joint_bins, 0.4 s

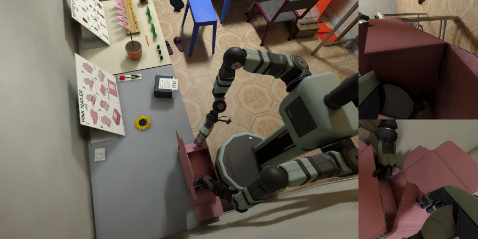R joints 111 13 1 113 -52 33 -77, 496 -81 105, 33 26 -91, 64 65 42, 72, tips 13 -2 105, 17 83 106, 3 81 105, -10 82 102. L joints 98 -2 -15 86 -52 27 -106, 565 131 20, 67 5 -74, -2 100 4, 0, tips 13 -31 104, 18 -42 105, 4 -41 104, -11 -39 101. Torso joints 779. Base. Camera 742 226 1161, -14 -39 -91, -97 24 4

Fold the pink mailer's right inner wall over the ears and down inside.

118 124 123 104 117 104 109 196 128 132 128 128 131 128 128 122 128 128 123 128 128 128 128 128 128 128 128 0 128 128 128 128 128 128 128 128 128 128 128 128 128 128 128 128
